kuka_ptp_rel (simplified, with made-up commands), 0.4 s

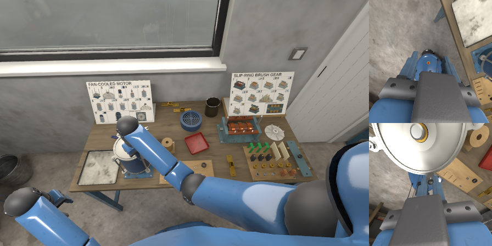R joints -39 29 85 1 -113 4, 477 110 265, 0 1 -100, 57 -82 -1, 14. L joints 42 -6 122 0 -107 0, 333 442 224, 13 12 -98, 67 -75 0, 58. Torso joints 835. Base. Head -13 53. Camera 103 -16 953, 59 -13 -80, -22 -98 0

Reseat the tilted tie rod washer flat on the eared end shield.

R: PTP_REL {A1 -0.30, A2 -0.12, A3 -0.37, A4 -0.62, A5 0.39, A6 -0.35}
R: GRIP(11.8)
